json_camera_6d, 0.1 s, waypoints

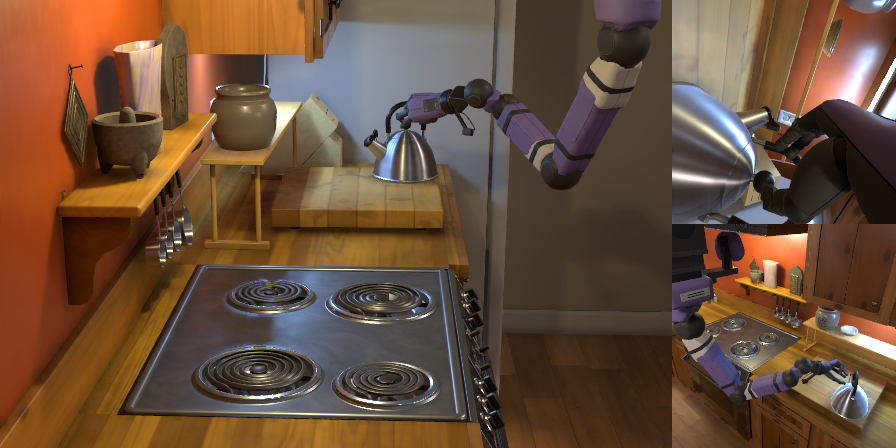R 207 -274 2989, -24 19 95, -97 5 -25, 39, tips 15 20 122, 24 75 123, 6 75 123, -9 32 78, -18 32 70. Base. Camera 809, 0 -96 -28
{"arm": {"position": [0.207, -0.274, 2.989], "rotation": [0.093, 0.981, -0.169, -0.967, 0.048, -0.251], "gripper": 0.039, "thumb": [0.015, 0.020, 0.122], "index": [0.024, 0.075, 0.123], "middle": [0.006, 0.075, 0.123], "ring": [-0.009, 0.032, 0.078], "little": [-0.018, 0.032, 0.070]}, "base": [0.000, 0.000, 0.000]}

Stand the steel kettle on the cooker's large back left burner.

{"arm": {"position": [0.213, -0.283, 2.963], "rotation": [-0.154, 0.934, -0.324, -0.979, -0.188, -0.077], "gripper": 0.040, "thumb": [0.015, 0.020, 0.122], "index": [0.023, 0.075, 0.123], "middle": [0.006, 0.074, 0.123], "ring": [-0.009, 0.032, 0.077], "little": [-0.018, 0.032, 0.070]}, "base": [0.000, 0.000, 0.000]}
